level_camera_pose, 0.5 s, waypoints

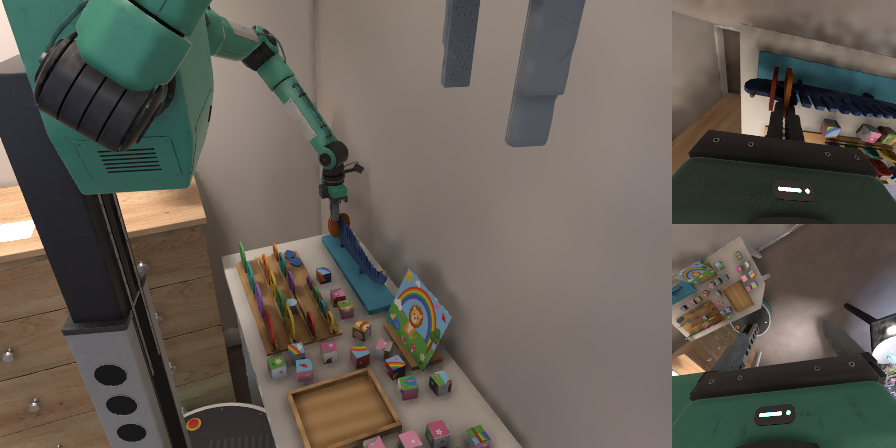R 96 89 309, 0 100 0, 11 0 -99, 110. L -17 764 1315, 0 100 0, 35 0 -94, 5. Base. Camera 889, -1 52 86, 100 2 0
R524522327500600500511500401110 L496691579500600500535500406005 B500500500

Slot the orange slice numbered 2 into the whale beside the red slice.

L495694579500600500535500406000
